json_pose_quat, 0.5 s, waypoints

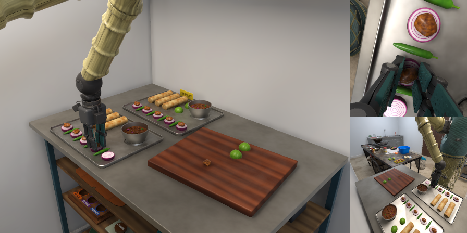R 623 -68 33, 0 0 -100, 98 -22 0, 24. Base. Camera -115 -866 639, 77 48 -43, 53 -85 0
{"arm": {"position": [0.623, -0.068, 0.033], "rotation": [0.000, -0.781, -0.624, 0.001], "gripper": 0.024}, "base": [0.000, 0.000, 0.000]}

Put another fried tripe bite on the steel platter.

{"arm": {"position": [0.623, -0.068, 0.042], "rotation": [0.000, -0.781, -0.625, 0.000], "gripper": 0.036}}
